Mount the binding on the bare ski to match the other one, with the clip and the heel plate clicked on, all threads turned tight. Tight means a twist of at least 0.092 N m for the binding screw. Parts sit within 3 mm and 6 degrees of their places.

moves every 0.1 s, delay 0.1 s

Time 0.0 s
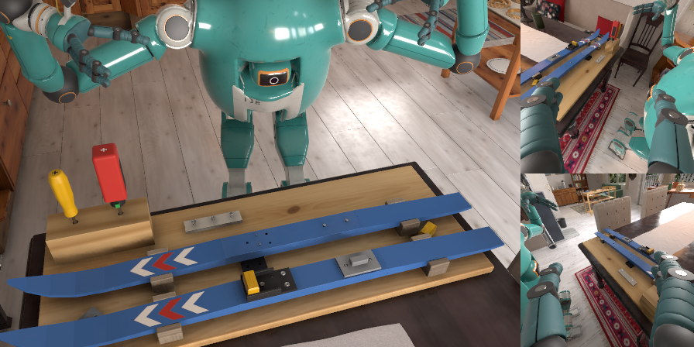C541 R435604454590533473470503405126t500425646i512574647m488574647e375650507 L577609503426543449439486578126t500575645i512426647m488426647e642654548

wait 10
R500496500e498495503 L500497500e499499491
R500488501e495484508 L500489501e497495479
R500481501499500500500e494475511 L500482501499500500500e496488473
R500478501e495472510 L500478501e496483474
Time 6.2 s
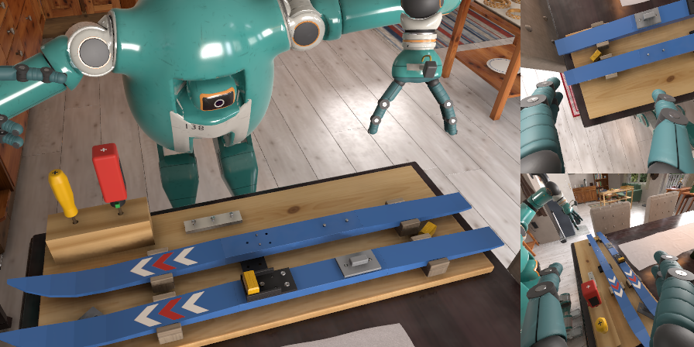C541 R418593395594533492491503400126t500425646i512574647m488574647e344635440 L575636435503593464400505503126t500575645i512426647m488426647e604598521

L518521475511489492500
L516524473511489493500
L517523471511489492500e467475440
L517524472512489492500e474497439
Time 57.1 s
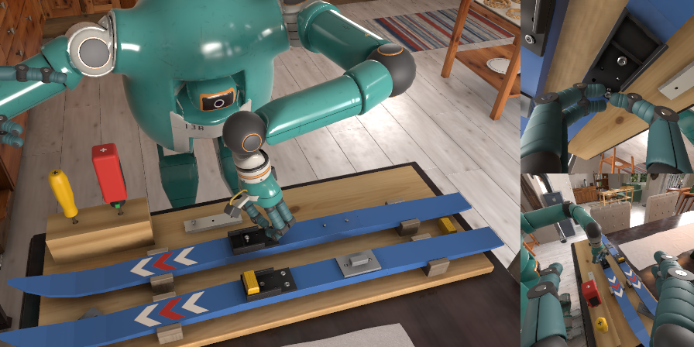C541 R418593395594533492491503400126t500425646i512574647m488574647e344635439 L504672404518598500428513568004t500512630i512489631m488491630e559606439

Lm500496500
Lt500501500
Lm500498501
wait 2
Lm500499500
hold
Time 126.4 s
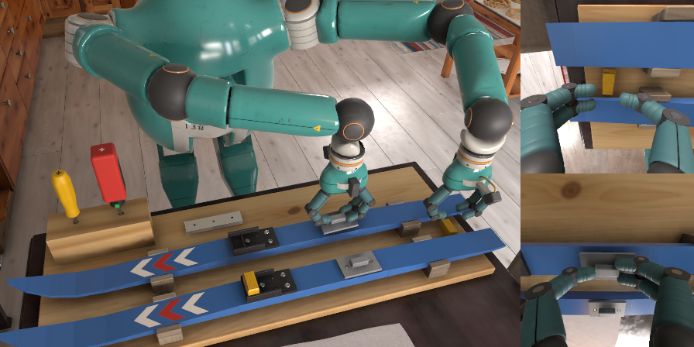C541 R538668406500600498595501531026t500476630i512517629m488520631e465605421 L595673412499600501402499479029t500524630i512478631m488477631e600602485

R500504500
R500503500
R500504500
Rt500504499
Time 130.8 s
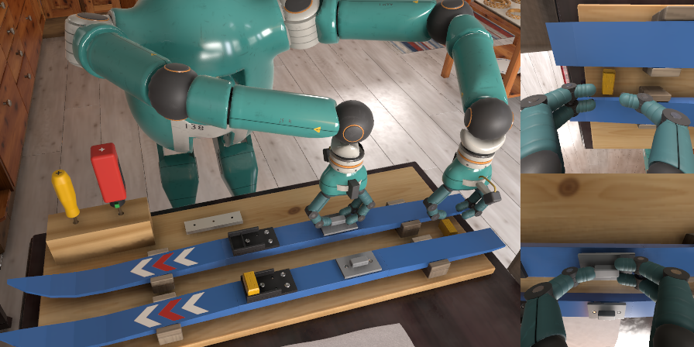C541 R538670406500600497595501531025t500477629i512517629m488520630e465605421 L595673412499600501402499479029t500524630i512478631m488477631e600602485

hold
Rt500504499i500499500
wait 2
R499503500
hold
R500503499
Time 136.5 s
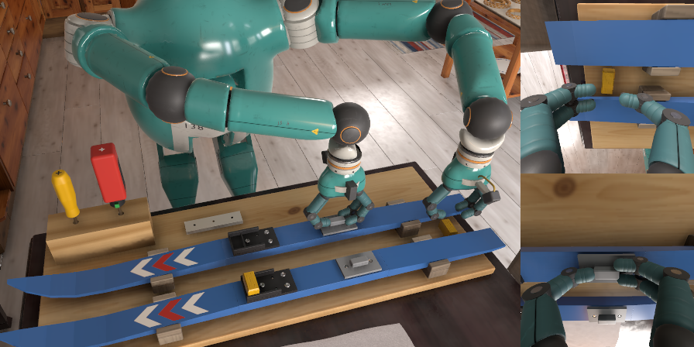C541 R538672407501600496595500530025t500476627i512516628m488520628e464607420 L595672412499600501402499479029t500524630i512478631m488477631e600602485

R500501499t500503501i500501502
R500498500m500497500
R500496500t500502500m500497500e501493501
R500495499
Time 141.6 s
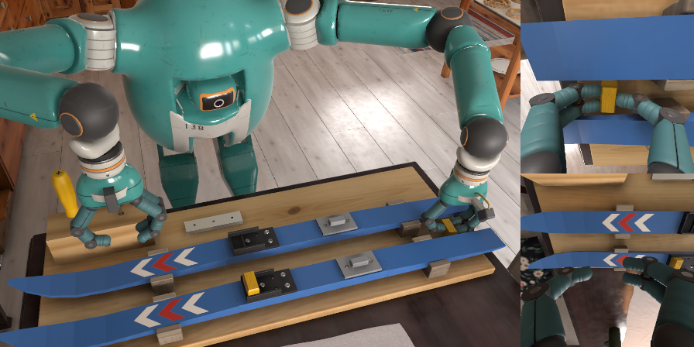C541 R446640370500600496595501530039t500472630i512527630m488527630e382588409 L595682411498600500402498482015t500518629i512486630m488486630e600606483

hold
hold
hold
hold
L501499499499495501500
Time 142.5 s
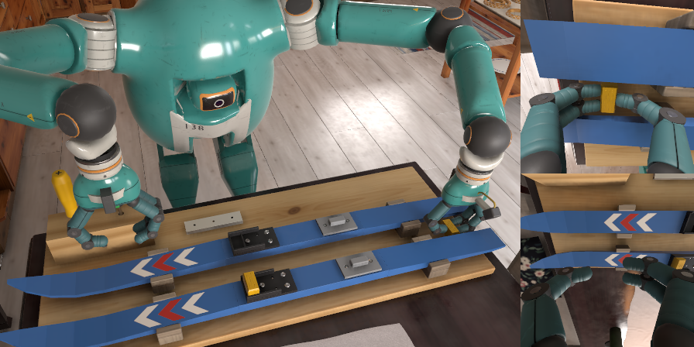C541 R445640370500600496595501530039t500472630i512527630m488527630e382588410 L595681410497600498404496473015t500518629i512486630m488486630e600606484

L500481500
L498475500
L492471499
L475479495
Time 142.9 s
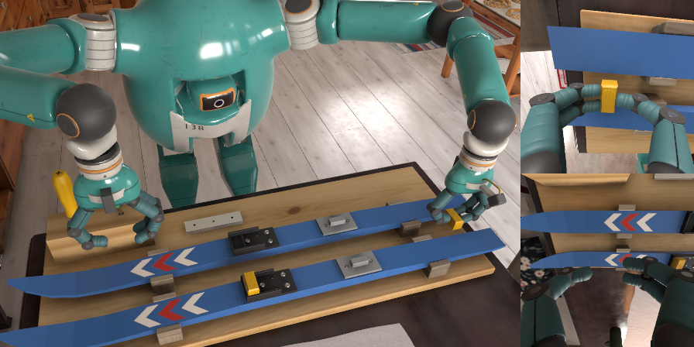C541 R445640370500600496595501530039t500472630i512527630m488527630e382588410 L595672410497600498404496472015t500518629i512486630m488486630e600603485

L458491493
L450497491
L450498491
L450497492e491498480
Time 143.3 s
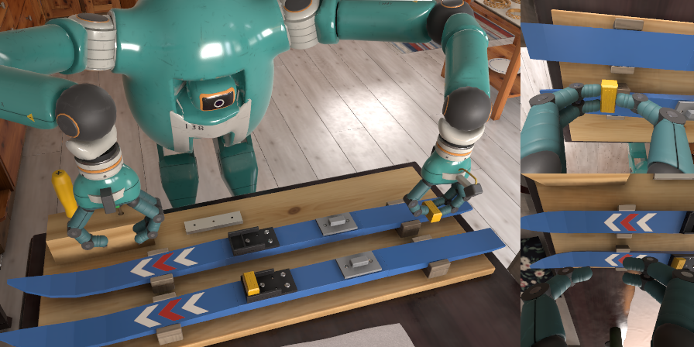C541 R445640370500600496595501530039t500472630i512527630m488527630e382588410 L579666408497600498404497473015t500518629i512486630m488486630e599602481

L450497492e489497478
L450498492e487499476
L450498492
L451497491500500501500
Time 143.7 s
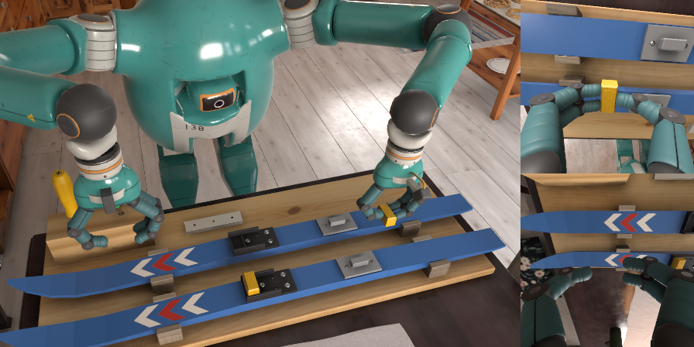C541 R445640370500600496595501530039t500472630i512527630m488527630e382589410 L560665405497600498404497473015t500518629i512486630m488486630e594601471

L450498492
L450497492
L450497492
L451497492e474498473
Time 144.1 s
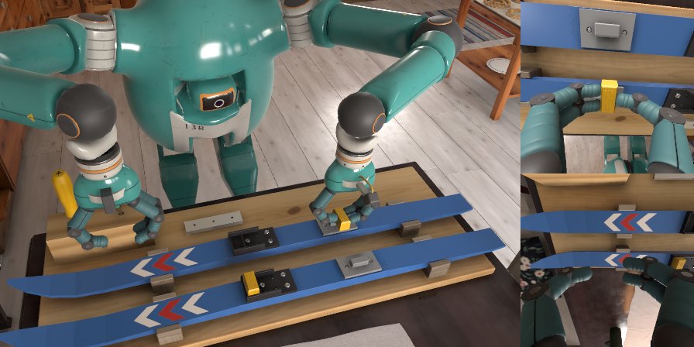C541 R445640370500600496595501530039t500472630i512527630m488527630e382588410 L535663401497600499404496473015t500518629i512486630m488486630e585602459

L451497492e471498473
L451497492e468497474
L451497492e465497475
L451498492e463500476
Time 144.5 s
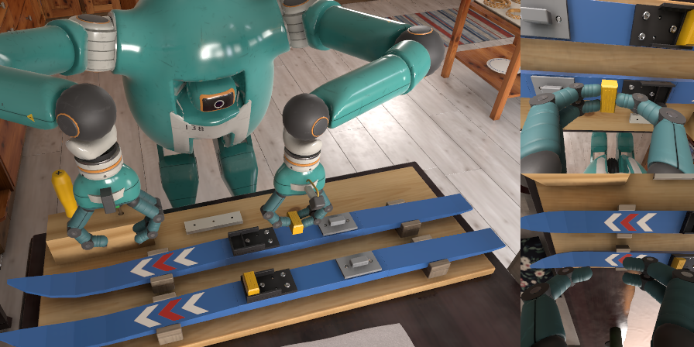C541 R445640370500600496595501530039t500472630i512527630m488527630e382589410 L513662398497600499404496473015t500518629i512486630m488486630e572601447

L452499492
L461503494
L470508495
L485512497
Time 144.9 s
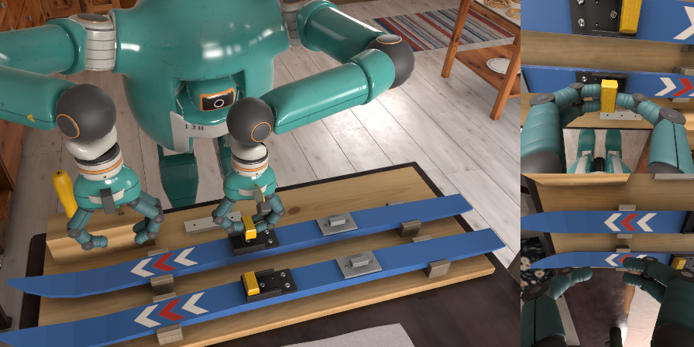C541 R445640370500600496595501530039t500472630i512527630m488527630e382588410 L493662395497600499404496473015t500518629i512486630m488486630e556602438

L495513499
L500508500
hold
hold
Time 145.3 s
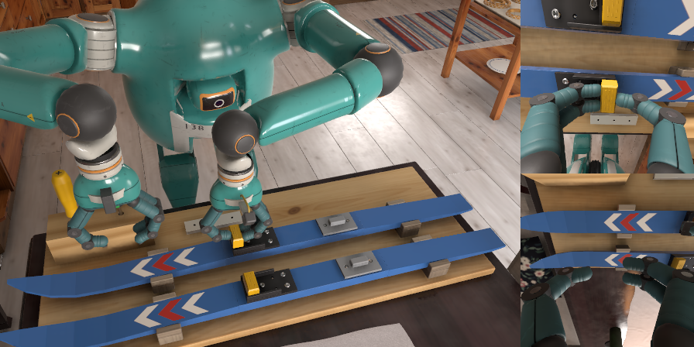C541 R445640370500600496595501530039t500472630i512527630m488527630e382588410 L488667394496600499404496473015t500518629i512486630m488486630e553604436

hold
hold
L501502502
L501504504500501500500
L501505503
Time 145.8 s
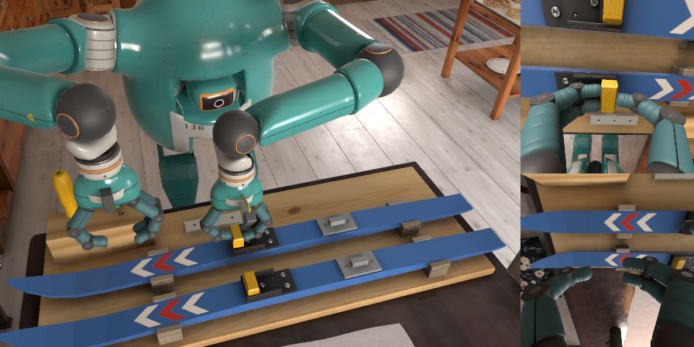C541 R445640370500600496595501530039t500472630i512527630m488527630e382588410 L489667395496600499404496473015t500518629i512486630m488486630e553604437

L501505501t500496499m500504498
L500504500
L500504500
L500504500
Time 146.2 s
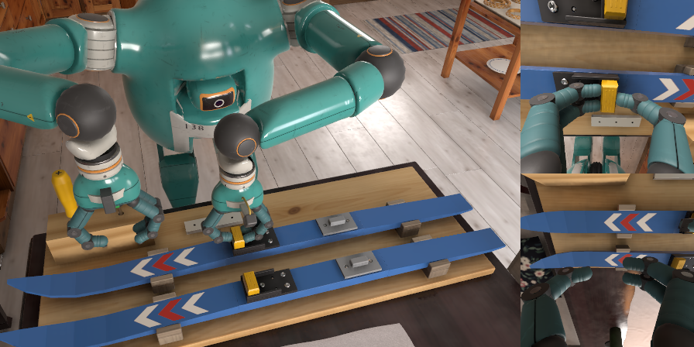C541 R445640370500600496595501530039t500472630i512527630m488527630e382588410 L489669395496600499404496473015t500518629i512486630m488486630e554606437

L500504500
hold
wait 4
L500501500t500490496i500509496m500508497
L500502499t500483491i500514492m500513494
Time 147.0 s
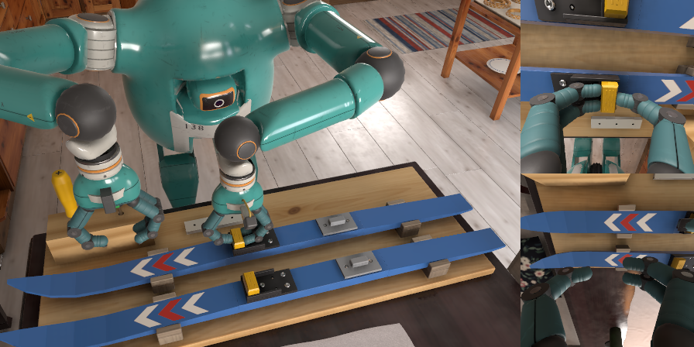C541 R445640370500600496595501530039t500472630i512527630m488527630e382588410 L489670396496600499404496473015t500518629i512486630m488486630e554606437

L500503499t500480487i500517489m500516491
L500503500m500517491
L500505500t500480487i500518489
L500507500
L500509500
L500512500
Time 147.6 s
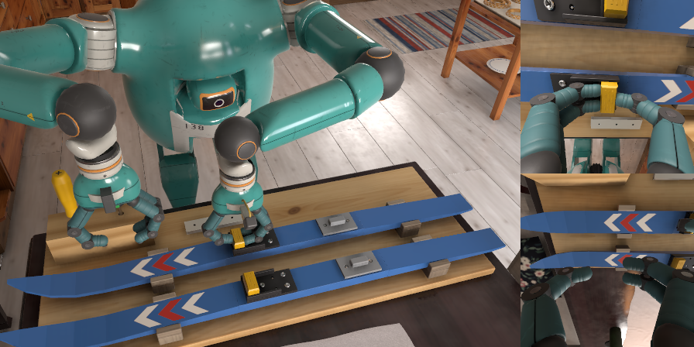C541 R445640370500600496595501530039t500472630i512527630m488527630e382588410 L489671395496600498404496473014t500517629i512486630m488486630e554606437

L500514500
L500516500t500480487i500518491m500518491
L500517499
L500518499
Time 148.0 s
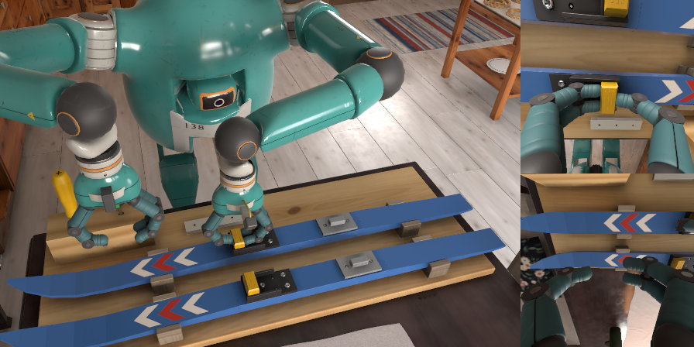C541 R445640370500600496595501530039t500472630i512527630m488527630e382588410 L489671396496600498404496473014t500517628i512486629m488486629e554607437

hold
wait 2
L500512499t500483490i500515493m500515493
L500507499t500486493i500513495m500513495
L500503499t500489495i500510497m500510497
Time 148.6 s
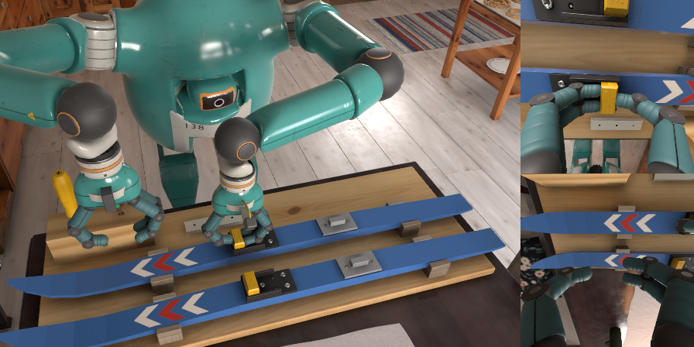C541 R445640370500600496595501530039t500472630i512527630m488527630e382589410 L489671396496600498404496474014t500517628i512486629m488486629e554607437

L500499499t500493498i500507499m500507499
L500497499t500495498i500505499m500505499
L500496499t500496499i500504499m500504499
L500496499t500496498m500503499
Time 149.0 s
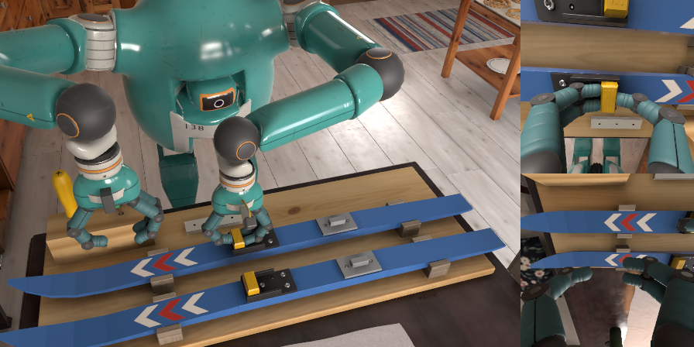C541 R445640370500600496595501530039t500472630i512527630m488527630e382588410 L489670396497600499404496473015t500518630i512486631m488486631e553607436

Lt500496498i500503499
Lt500497498
Lm500503499
Li500503498
Lm500502498
Lt500497498i500502498
hold
Lt500498499i500502499m500502499
Lt500499500i500501500m500501500
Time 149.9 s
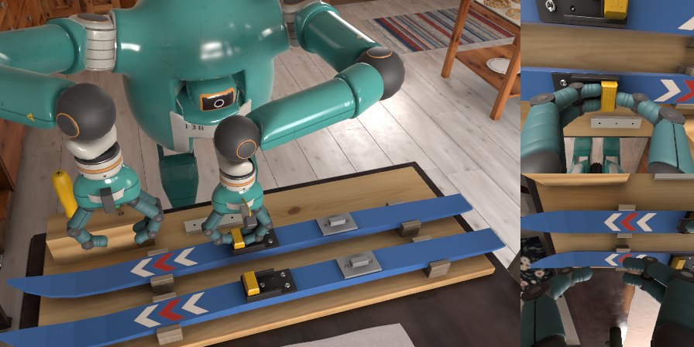C541 R445640370500600496595501530039t500472630i512527630m488527630e382588410 L489670395496600499404496473016t500519630i512485631m488485631e554606437

Lt500501500i500499500m500499500
Lt500502500i500498500m500498500
Lt500504500i500497500m500497500
Lt500505500i500496500m500495500
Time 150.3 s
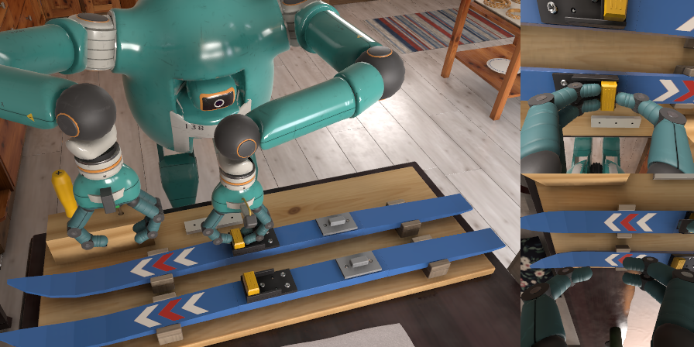C541 R445640370500600496595501530039t500472630i512527630m488527630e382588410 L489669395496600498404496473019t500520631i512484632m488484631e554606437

Lt500504499i500494499m500494499
Lt500502499
Lt500500499
hold
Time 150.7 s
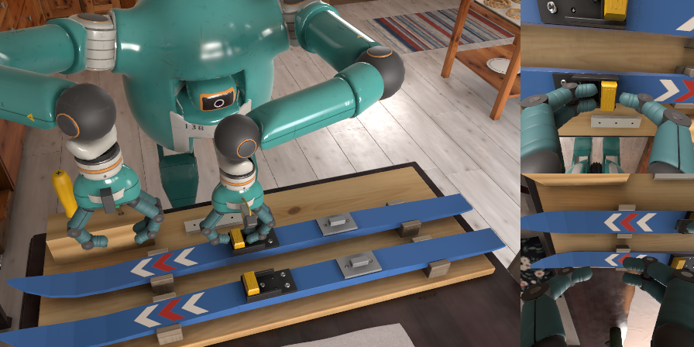C541 R445640370500600496595501530039t500472630i512527630m488527630e382588410 L489669395496600499404496473029t500525630i512478631m488478631e554606437

hold
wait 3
L500493500
L500484500
L501473501
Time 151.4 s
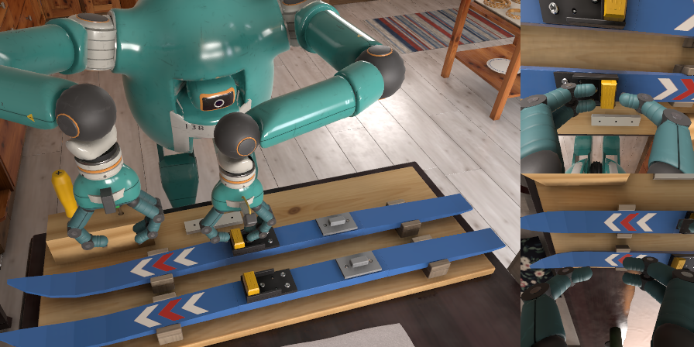C541 R445640370500600496595501530039t500472630i512527630m488527630e382588410 L489667395496600499404496473030t500524630i512477631m488477631e554605437

L504467502
L512465504
L520468506
L521475505
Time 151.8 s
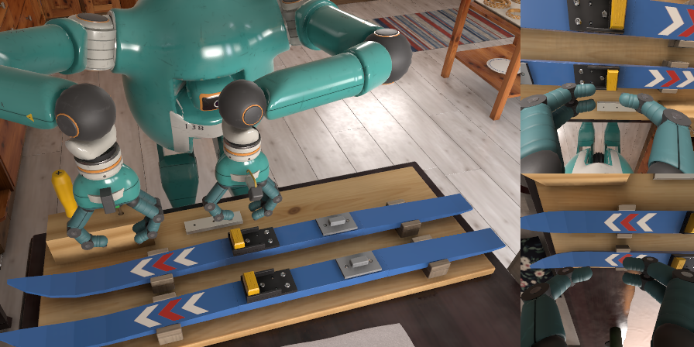C541 R445640370500600496595501530039t500472630i512527630m488527630e382588410 L491655396496600499404496474030t500524630i512477631m488477631e556599438

L516483505
L508491502
L503497501
hold
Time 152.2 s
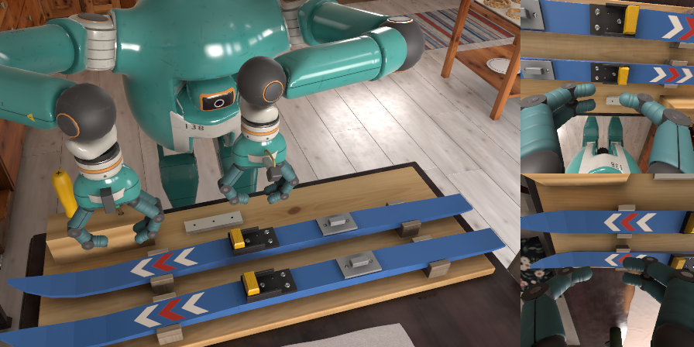C541 R445640370500600496595501530039t500472630i512527630m488527630e382588410 L498647398496600498404496474030t500524630i512477631m488477631e561595442

hold
hold
hold
hold
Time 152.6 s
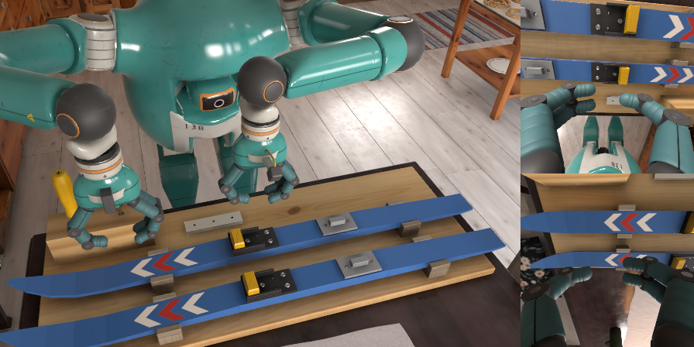C541 R445640370500600496595501530039t500472630i512527630m488527630e382588410 L499647398496600499404496474030t500524630i512477631m488477631e561595442

hold
hold
hold
hold
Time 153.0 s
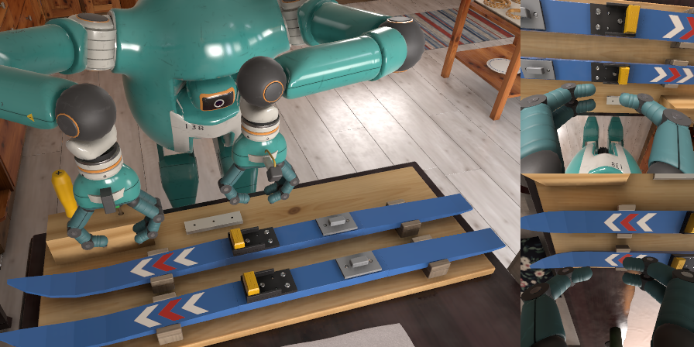C541 R445640370500600496595501530039t500472630i512527630m488527630e382588410 L499647398496600499404496474030t500524630i512477631m488477631e561595442

done
